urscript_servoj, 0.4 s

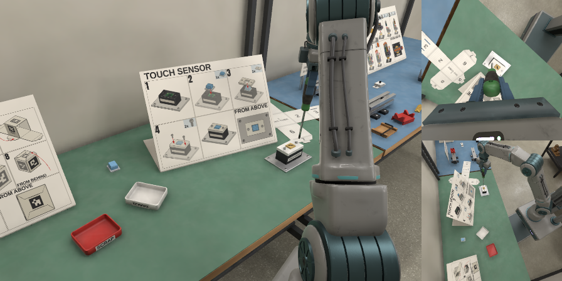R joints 51 35 -18 72 12 74 82, 347 -519 240, 2 0 -100, -48 88 -1, 31. Torso joints 460. Base. Camera 29 373 636, 50 -67 -54, -79 -61 2
servoj([0.8866, 0.6130, -0.3118, 1.2541, 0.2043, 1.2975, 1.4376])
rq_move(183)
set_torso([0.460])
set_base([0.000, 0.000, 0.0000])

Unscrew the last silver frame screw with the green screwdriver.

servoj([0.8840, 0.6140, -0.2948, 1.2876, 0.1974, 1.2622, 1.3745])
rq_move(195)
set_base([0.000, 0.000, 0.0003])
